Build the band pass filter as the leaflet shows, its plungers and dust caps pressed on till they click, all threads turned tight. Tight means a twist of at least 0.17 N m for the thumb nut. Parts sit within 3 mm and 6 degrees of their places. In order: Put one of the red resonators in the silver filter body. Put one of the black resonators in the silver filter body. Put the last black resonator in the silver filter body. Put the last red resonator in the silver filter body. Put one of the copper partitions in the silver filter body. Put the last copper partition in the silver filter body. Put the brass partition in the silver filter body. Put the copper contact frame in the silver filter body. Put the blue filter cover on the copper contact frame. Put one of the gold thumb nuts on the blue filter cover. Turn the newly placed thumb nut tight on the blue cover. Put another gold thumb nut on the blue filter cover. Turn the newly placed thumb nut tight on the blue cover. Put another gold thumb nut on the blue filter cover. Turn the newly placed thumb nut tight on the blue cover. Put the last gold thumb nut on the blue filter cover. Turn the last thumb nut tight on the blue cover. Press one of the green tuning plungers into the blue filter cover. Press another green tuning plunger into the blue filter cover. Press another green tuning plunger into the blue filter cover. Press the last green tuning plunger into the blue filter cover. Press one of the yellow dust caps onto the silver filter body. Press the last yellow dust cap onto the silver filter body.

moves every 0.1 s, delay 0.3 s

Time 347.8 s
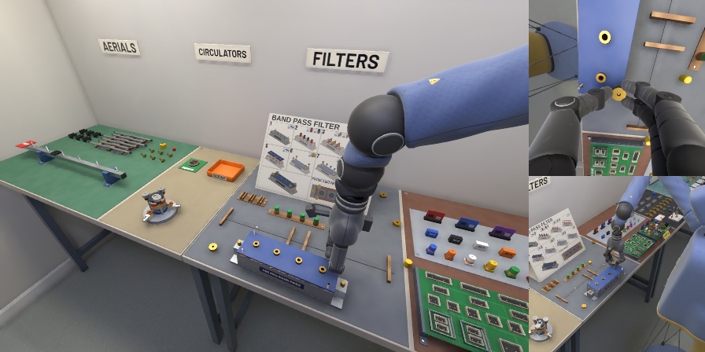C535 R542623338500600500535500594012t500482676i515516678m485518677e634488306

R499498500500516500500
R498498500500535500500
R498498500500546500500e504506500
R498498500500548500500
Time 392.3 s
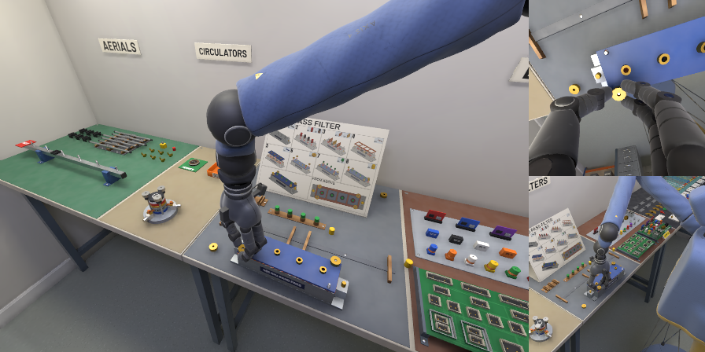C535 R485623348500600499556500417012t500482676i515515677m485518678e581486331

R501498499500549500500
R500499499500548500500e507514506
R500499499500548499500
R500498499500549499500
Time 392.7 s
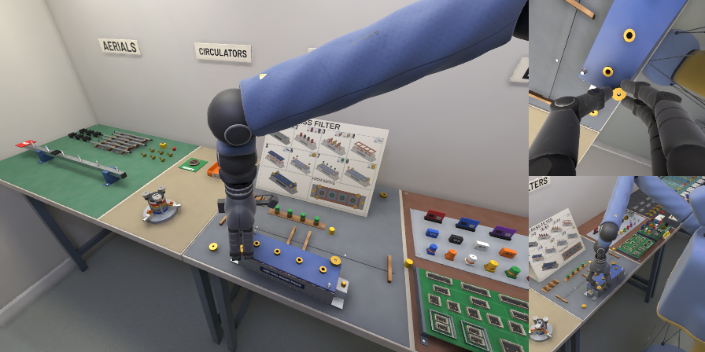C535 R486623348499600500478500402012t500482676i515515677m485518678e585493334

R500498499500548500500e506513504
R500499499500548500500
R500499498500548500500e504512504
R499498498500549500500
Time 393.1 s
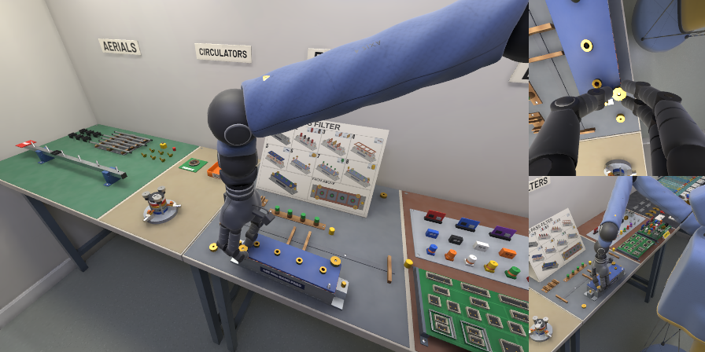C535 R486623347500600500419500441012t500482676i515516677m485518678e587498336

R499498499500548499500
R499499499499548499500e502513505
R499498499500548500500
R499498499500549500500e503510503
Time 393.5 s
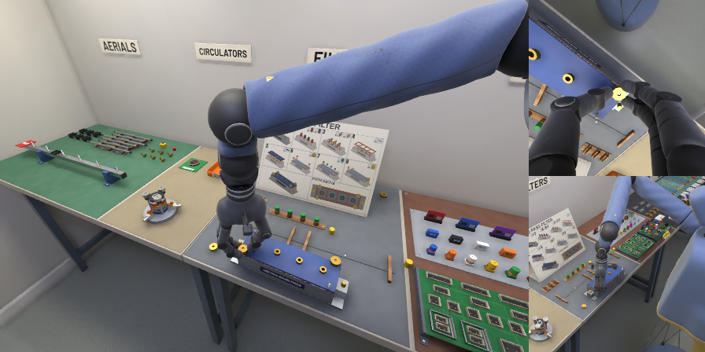C535 R486623347500600500400500500012t500482676i515516677m485518678e589504338

R499499499500549500500
R498498499500549499500
R498498499500539499500t500508497i500495498m500492498e501508503
R499499500500521500500t500501500i500499500m500499500
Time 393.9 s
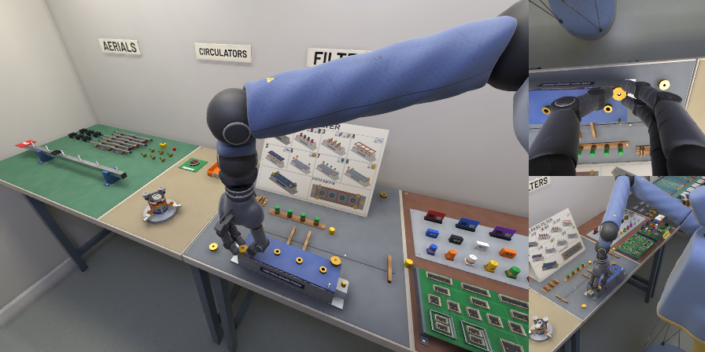C535 R486623346500600500425500567012t500482676i515516677m485518678e590508339

Rt500499500i500502500m500501500
Rt500498500i500503500m500503500
hold
hold
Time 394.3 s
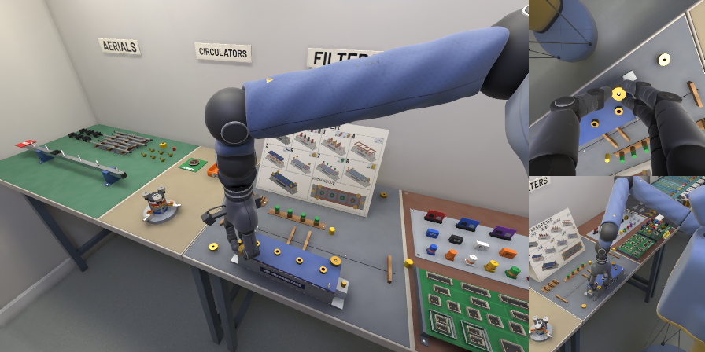C535 R486623346500600500454500589015t500480677i515517678m485519678e590511340

R499499499
hold
Rm500499500
Ri500499499
hold
R499498499500491500500i500498499
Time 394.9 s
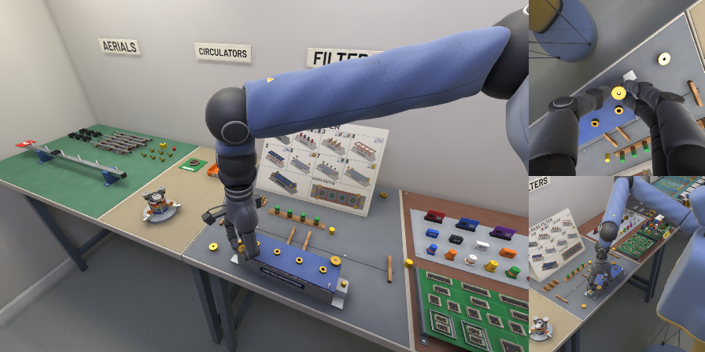C535 R486622346500600500454500589019t500479677i515520678m485521678e590510340

R499496500500472500500
R500494500500457500500e499487495
R500494500500452500500e499485494
R499496500501451500500i500500501e499487495
R499498500500451500500t500499500i500501501e499490496
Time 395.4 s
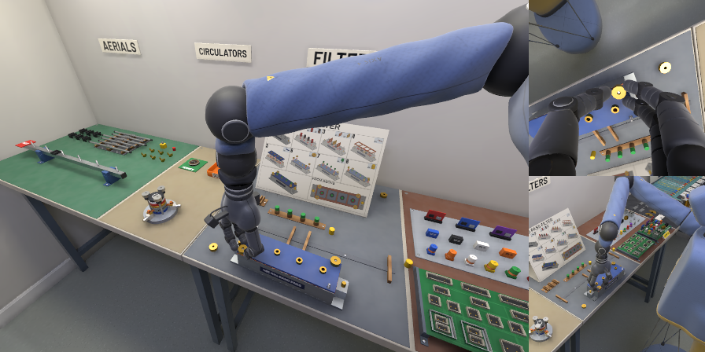C535 R486621346500600499426500567018t500479677i515519677m485521678e590507339

R499499501500452500500i500502501
R499499501500452500500t500499500
R498499501500451500500t500499500e497488496
R498499501500451500500
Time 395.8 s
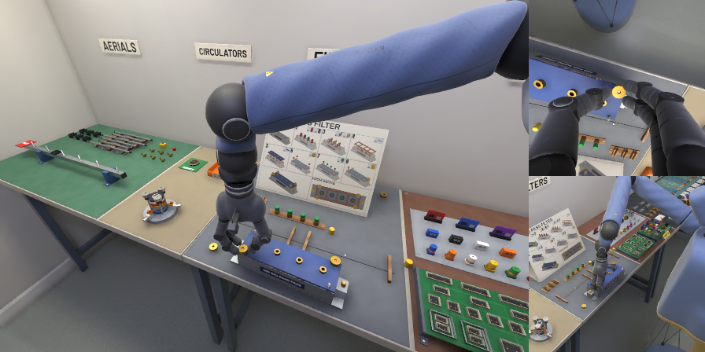C535 R486620347500600500400500501019t500479677i515519678m485521678e589502337

R498498500501452500500m500501500
R498499500501451500500e497489495
R498499500500451500500
R498499500500452500500i500501500e495488495
